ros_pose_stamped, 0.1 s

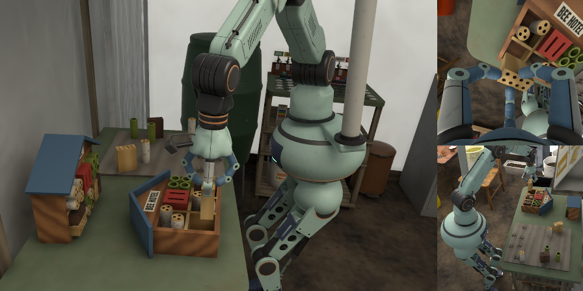R 346 468 174, 0 0 -100, -12 -99 0, 32, tips 0 -24 132, 22 11 133, -21 12 132. Base. Camera 407 1110 581, -11 -90 -43, -99 9 7
pose: {position: {x: 0.3460, y: 0.4677, z: 0.1743}, orientation: {x: -0.998, y: 0.059, z: -0.001, w: 0.001}}
gripper: {position: 0.0320}
thumb: {thumb_x: 0.0000, thumb_y: -0.0238, thumb_z: 0.1317}
index: {index_x: 0.0216, index_y: 0.0114, index_z: 0.1326}
middle: {middle_x: -0.0207, middle_y: 0.0116, middle_z: 0.1324}
base: {forward: 0.0000, left: 0.0000, turn_left: 0.000}

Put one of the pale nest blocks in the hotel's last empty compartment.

pose: {position: {x: 0.3456, y: 0.4668, z: 0.1674}, orientation: {x: -0.998, y: 0.066, z: -0.006, w: -0.002}}
gripper: {position: 0.0169}
thumb: {thumb_x: 0.0000, thumb_y: -0.0203, thumb_z: 0.1300}
index: {index_x: 0.0133, index_y: 0.0084, index_z: 0.1285}
middle: {middle_x: -0.0120, middle_y: 0.0091, middle_z: 0.1276}
base: {forward: -0.0001, left: -0.0001, turn_left: 0.000}
